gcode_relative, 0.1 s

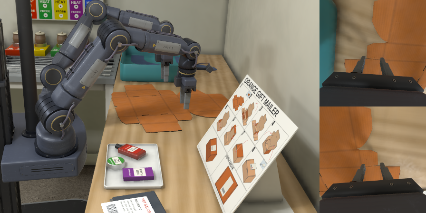R 557 -117 69, 0 7 -100, 0 -100 -7, 44. L 556 209 70, 0 -7 -100, 0 -100 7, 44. Base. Camera 83 -1623 677, 22 90 -37, 97 -23 3

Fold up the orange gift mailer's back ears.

T1 G91 G1 X-0.3 Y-0.3 Z-12.8
T2 G91 G1 X0.1 Y0.7 Z-13.5
